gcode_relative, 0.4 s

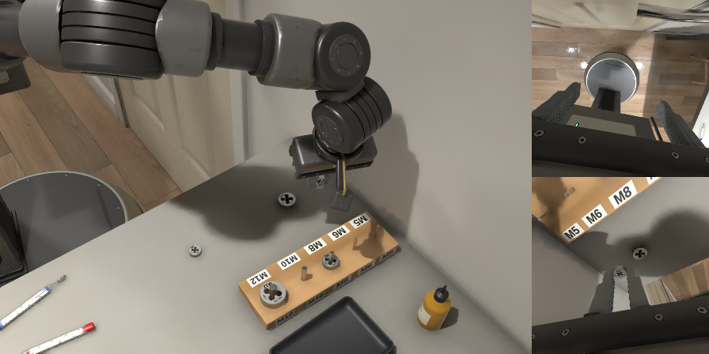R 500 -582 94, 7 34 -94, -98 20 0, 19. L 317 -14 334, 0 0 -100, 0 -100 0, 110. Camera 180 -1054 730, 29 60 -75, 90 -43 0

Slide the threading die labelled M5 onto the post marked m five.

T1 G91 G1 X40.4 Y-68.8 Z-1.4 A-0.1 B0.1 C-27.6 S0.4
